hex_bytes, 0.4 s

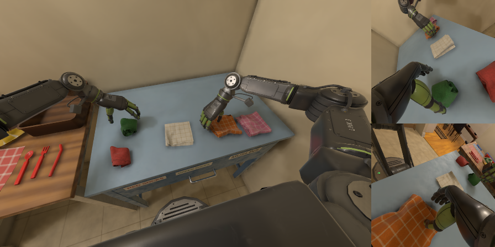R 139 512 394, 10 99 6, -82 11 -56, 56, tips 15 11 124, 21 82 125, 4 82 125, -12 83 122, -27 85 110. L -282 458 381, 0 100 -1, -97 -1 -26, 96, tips 15 12 123, 21 -106 124, 4 -107 125, -12 -107 122, -28 -103 103. Base. Head -15 52. Camera 1369, 0 79 61, 100 0 0

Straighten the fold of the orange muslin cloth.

7FF80E8A18008008006A2800800800800800800800800800800800800800800800800800800800800800000800800800800800800800800800800800800800800800800800800800800
